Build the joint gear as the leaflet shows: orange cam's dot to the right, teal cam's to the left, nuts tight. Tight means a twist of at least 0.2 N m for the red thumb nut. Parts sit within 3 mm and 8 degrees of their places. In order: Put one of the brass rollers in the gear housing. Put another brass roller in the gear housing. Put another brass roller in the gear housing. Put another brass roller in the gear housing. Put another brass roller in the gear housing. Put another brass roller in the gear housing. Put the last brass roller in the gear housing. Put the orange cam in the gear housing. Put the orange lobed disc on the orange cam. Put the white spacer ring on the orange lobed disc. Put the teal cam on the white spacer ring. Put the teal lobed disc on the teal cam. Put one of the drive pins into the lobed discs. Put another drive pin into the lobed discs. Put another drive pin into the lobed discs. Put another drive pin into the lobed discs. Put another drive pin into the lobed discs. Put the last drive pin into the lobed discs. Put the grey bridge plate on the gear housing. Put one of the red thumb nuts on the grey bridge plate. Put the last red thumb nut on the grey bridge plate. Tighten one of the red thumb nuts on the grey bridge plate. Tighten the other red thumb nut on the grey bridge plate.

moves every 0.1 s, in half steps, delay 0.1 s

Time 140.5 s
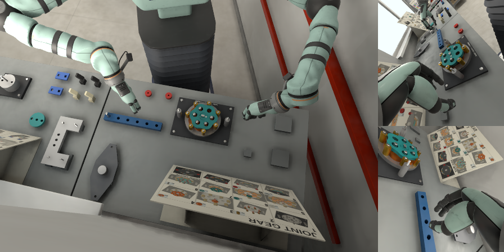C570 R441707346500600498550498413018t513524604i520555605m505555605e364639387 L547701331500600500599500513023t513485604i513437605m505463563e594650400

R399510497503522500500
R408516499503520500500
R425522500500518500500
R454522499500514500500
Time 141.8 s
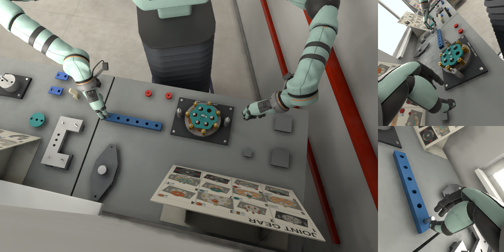C570 R415716345500600500530500405018t513524604i520555605m505555605e354635403 L547701331500600500599500513023t513485604i513437605m505463563e594650400

R500512503t500505500i500496500m500495500
R500504503m500495500
R500500503t500504500i500496500m500495500
Rt500504500i500496500m500495500
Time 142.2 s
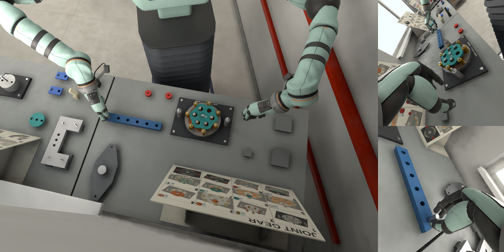C570 R415719345500600500530500405010t513528604i520552605m505550605e354637402 L547701331500600500599500513023t513485604i513437605m505463563e594650400

Rt500504500i500496500m500495500
Rt500504500i500496500m500495500
Rt500501499i500499500m500499499
Rt500506498i499498499m500498498
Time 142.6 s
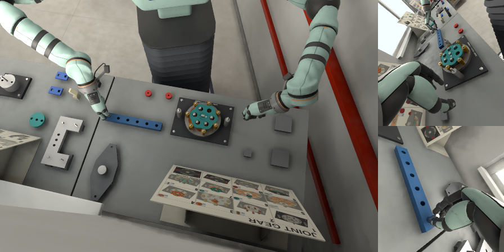C570 R415719345500600500530500405003t513530605i520548605m505545606e354638402 L547701331500600500599500513023t513485604i513437605m505463563e594650400

R502496501t500507497
R502486501t500507498i499497499m500497499
R502474501
R507460504i499496499
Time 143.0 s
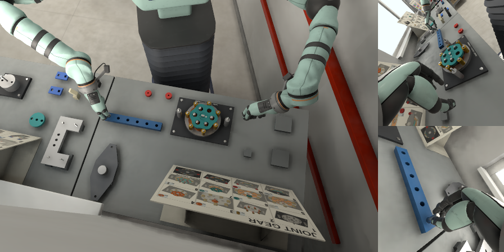C570 R416718345500600500530500405002t513532604i520549605m505545605e354637402 L547701331500600500599500513023t513485604i513437605m505463563e594650400

R522452505
R549454504498500499500
R576458503e525502453
R591466502
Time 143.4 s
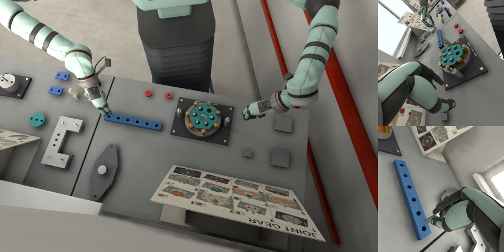C570 R421709345500600500530499405002t513532604i520548606m505545605e355634402 L547701332500600500599500513023t513485604i513437605m505463563e594650400

R597472502
R600478504497500500500
R600482504
R600482504
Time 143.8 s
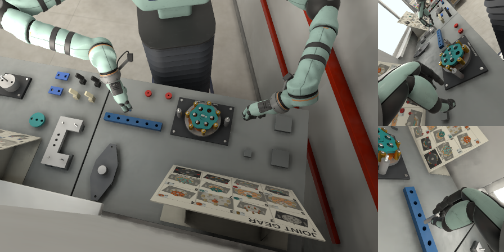C570 R442703345500600499530499405002t513532604i520548606m505545605e365638386 L547701331500600500599500513023t513485604i513437605m505463563e594650400

R600482504498498499500
R600482504e589504439
R600484504498500499500e597498445
R597484505
